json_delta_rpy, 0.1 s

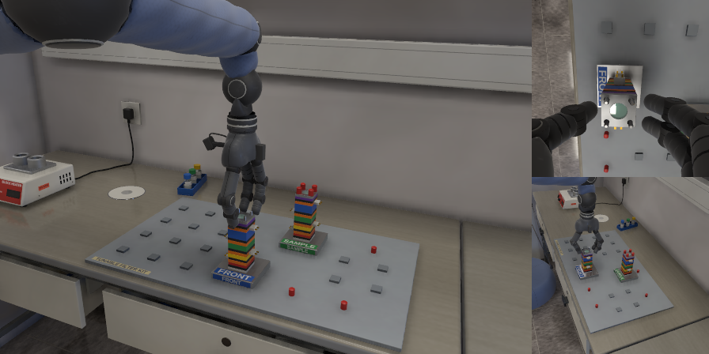R 628 -581 163, 1 0 -100, 92 38 1, 55, tips 0 -40 177, 15 38 178, -15 39 179. Base. Camera 77 -1228 552, 65 68 -34, 73 -68 2

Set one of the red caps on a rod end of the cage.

{"arm": {"position": {"x": 2.1, "y": -4.8, "z": 6.1}}}
